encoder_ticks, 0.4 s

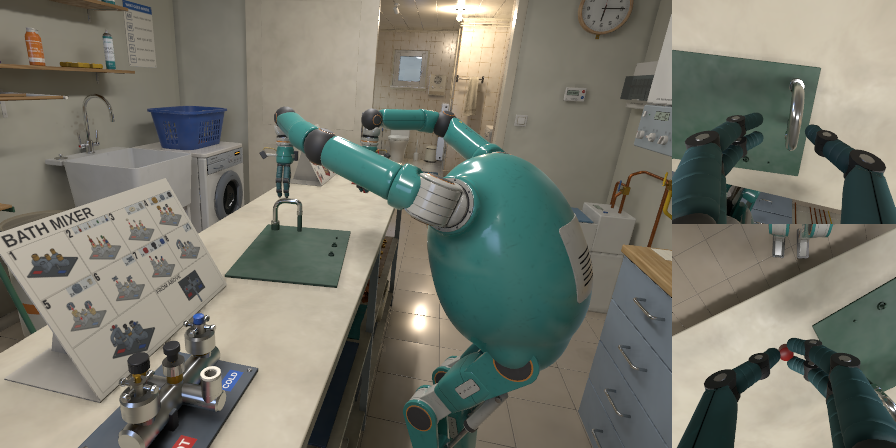R joints 129 61 -83 99 113 -88 -28, 489 -103 153, -2 6 -100, -7 100 6, 7, tips 0 -12 145, 12 11 147, -12 11 146. L joints 126 38 -84 42 -77 101 -23, 649 139 152, -4 5 -100, 58 -81 -7, 46, tips 0 32 146, 12 -31 147, -12 -31 147. Torso joints 400. Base. Camera -308 1083 501, 58 -75 -33, -78 -63 5
3515,2738,1098,3176,3335,1046,1728,7,0,-12,145,12,11,147,-12,11,146,3483,2475,1089,2524,1174,3198,1790,46,0,32,146,12,-31,147,-12,-31,147,400,0,0,2048

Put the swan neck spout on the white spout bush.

3515,2739,1098,3176,3335,1047,1727,0,0,-4,141,12,5,144,-12,5,144,3480,2451,1087,2488,1168,3193,1753,46,0,32,146,12,-31,147,-12,-31,147,400,0,0,2048
